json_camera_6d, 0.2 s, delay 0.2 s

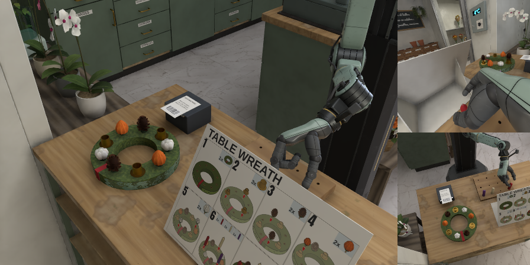R 226 113 954, -17 97 -15, -97 -14 20, 30, tips 20 22 149, 20 90 151, 8 52 89, -13 49 80. Camera 810, -1 -79 -61
{"arm": {"position": [0.226, 0.113, 0.954], "rotation": [-0.172, -0.178, -0.969, -0.970, -0.139, 0.198], "gripper": 0.030, "thumb": [0.020, 0.022, 0.149], "index": [0.020, 0.090, 0.151], "middle": [0.008, 0.052, 0.089], "ring": [-0.013, 0.049, 0.080]}}

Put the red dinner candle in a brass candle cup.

{"arm": {"position": [0.226, 0.148, 0.980], "rotation": [-0.172, -0.179, -0.969, -0.970, -0.139, 0.198], "gripper": 0.020, "thumb": [0.020, 0.028, 0.149], "index": [0.020, 0.081, 0.150], "middle": [0.007, 0.053, 0.089], "ring": [-0.013, 0.049, 0.079]}}
